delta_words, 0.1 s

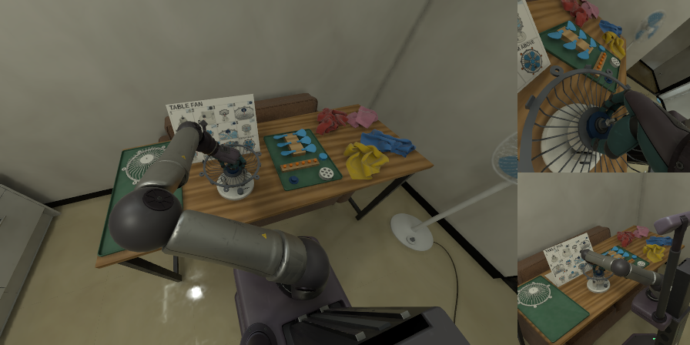R -112 570 477, 0 100 1, 99 0 14, 47, tips 14 16 124, 24 78 126, 5 78 126, -10 43 56, -22 42 51. Base. Camera 706, 0 79 62, 100 0 0

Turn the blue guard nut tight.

R down 1 cw 7 close 15t505537489i498482497m500482495r500500500l501499501 B500500500
